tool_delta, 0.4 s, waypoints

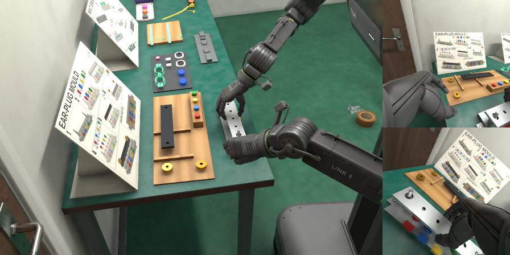R 76 752 903, 2 100 -6, -99 1 -15, 34, tips 13 16 105, 18 62 105, 3 63 105, -10 63 102, -24 59 92. L 69 659 666, -9 75 65, 99 -1 14, 18, tips 12 -18 104, 13 -61 106, 5 -36 62, -9 -34 55, -18 -33 50. Base. Camera 812, -5 66 75, 100 7 0

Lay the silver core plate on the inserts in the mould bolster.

R500500501499499500485t501530490i499483495m500490497r500495499l500500500 L500500500499500501501t500501500i500500500m500500500r500500499l500500500
